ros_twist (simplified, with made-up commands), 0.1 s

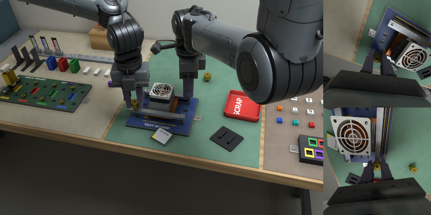R 320 -65 69, 0 0 -100, 97 24 0, 23. L 233 69 68, 0 0 -100, 24 -97 0, 23. Base. Camera -335 -205 608, 70 24 -67, 28 -96 -6

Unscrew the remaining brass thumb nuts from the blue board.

right_twist: {linear: {x: -0.004, y: 0.000, z: 0.001}, angular: {x: 0.00, y: 0.00, z: 2.00}}
right_gripper: {position: 0.000}
left_twist: {linear: {x: 0.000, y: 0.000, z: 0.000}, angular: {x: -0.02, y: 0.00, z: 2.00}}
left_gripper: {position: 0.000}
cmd_vel: {linear: {x: 0.000, y: 0.000}, angular: {z: 0.00}}
